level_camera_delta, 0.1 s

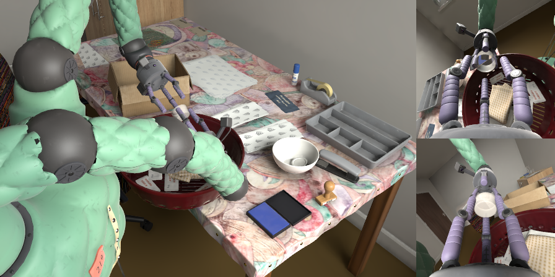R -61 623 900, -55 -34 77, 82 -1 58, 42. L -87 608 933, 55 34 -76, -81 2 -58, 60. Camera 886, 1 61 79, 100 -1 0

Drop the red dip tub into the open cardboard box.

R500500500500500500490 L509506487
